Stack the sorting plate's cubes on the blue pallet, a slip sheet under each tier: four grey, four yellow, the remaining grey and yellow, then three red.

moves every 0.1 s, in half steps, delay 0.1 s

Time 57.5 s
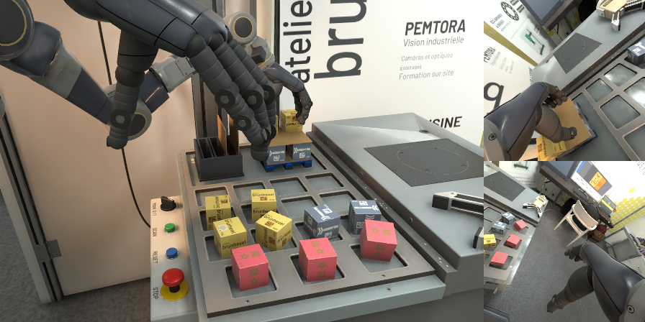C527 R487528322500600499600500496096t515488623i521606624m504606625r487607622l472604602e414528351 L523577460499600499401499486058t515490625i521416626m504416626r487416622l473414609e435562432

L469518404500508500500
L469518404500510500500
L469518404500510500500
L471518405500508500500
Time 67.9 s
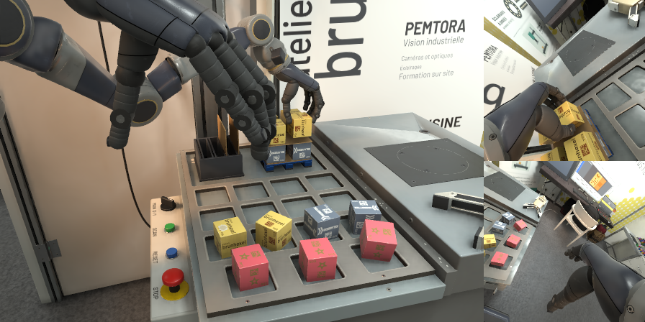C527 R487528322500600499600500496096t515488623i521606624m504606625r487607622l472604602e414528351 L534579468499600500402499482042t515483625i521425625m504426626r488426622l472429609e442554436

L499512497501500503500t500501500i500498500m500498500r500498500l500498500
L498504499t500502500i500497500m500497500r500497500l500497500
Lt499503500i500496500m500496500r500496500l500495500
L499494497t500504500i500496500m500495500r500494500l500491500
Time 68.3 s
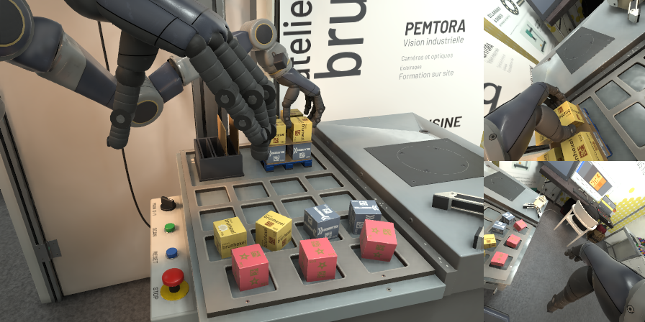C527 R487528322500600499600500496096t515488623i521606624m504606625r487607622l472604602e414528351 L534581468497600500402497482048t515486625i521422626m504423626r488423622l472427609e442554435

L498474499t500502500l500490500
L496452500498496499500t500502500i500497500m500497500r500496500l500492500
L484446500492476498500t500509500i500490500m500490500r500490500l501491499
L474450501484458495500t500517500i500482500m500482500r500484500l501487497
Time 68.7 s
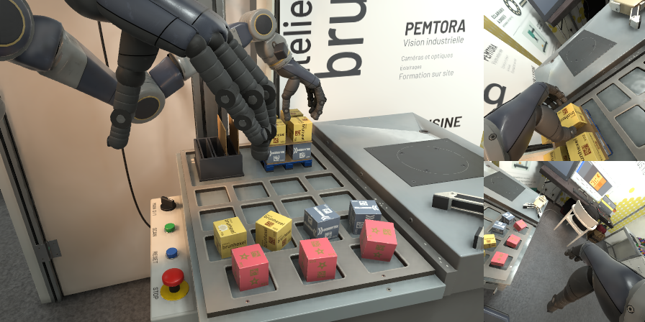C527 R487528322500600499600500496096t515488623i521606624m504606625r487607622l472604602e414528351 L533575468498600499402498479056t515489625i521418626m504418626r488417622l472415609e443552436

L469466500482450491500t500523498i500477498m500476499r500481499l500481492
L468478502483446490500t501523493i500476492m500476494r500478495l499478488
L465488500481446489500t501521491i500482491m500480492r500478492l500484490
L463492499482446487500t501513492i500487492m500487492r500484493e475532483
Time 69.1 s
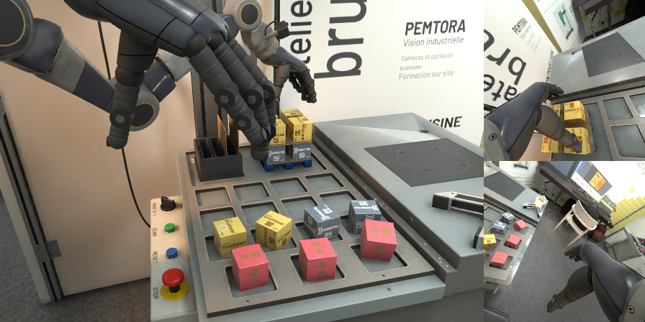C527 R487528322500600499600500496096t515488623i521606624m504606625r487607622l472604602e414528351 L527568469508599486418499443096t515517621i521390622m504389623r487392619l472393600e440556435

L461494499484446483500t499507496r500491495l500495496e473534479
L459496498485448482500t499504498r500497498l499495496
L459498498486450480500t498502498
L457500497488450477500t500500499
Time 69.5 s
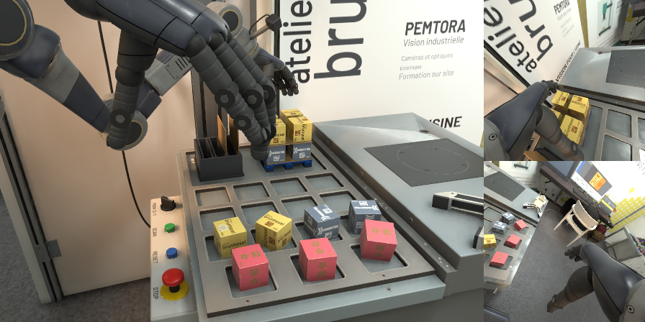C527 R487528322500600499600500496096t515488623i521606624m504606625r487607622l472604602e414528351 L519567468529594481447499415096t515527615i521380616m504380616r487379613l472384594e434564430

L454500495492450474500l500499499
L451500496493450473500
L448502497494452468500
L445502495496456465500
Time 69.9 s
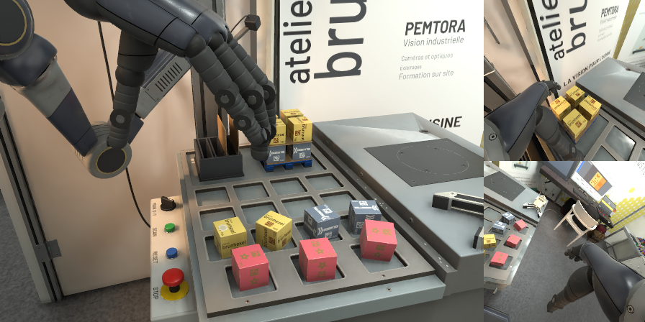C527 R487528322500600499600500496096t515488623i521606624m504606625r487607622l472604602e414528351 L510567469553584492484500401096t515526615i521380615m504380616r487379613l472384593e427574418

L439504493499460462500
L433506495503462457500
L429514494506470452500
L425520492508480449500
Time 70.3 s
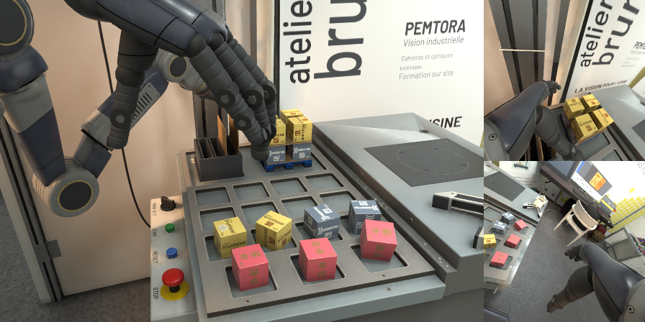C527 R487528322500600499600500496096t515488623i521606624m504606625r487607622l472604602e414528351 L497568469577563511515500401096t515526615i521380615m504380616r487379613l472384593e416583398

L426530488510490450500
L431536486510496452500
L442534491509496466500
L456528495504496481500
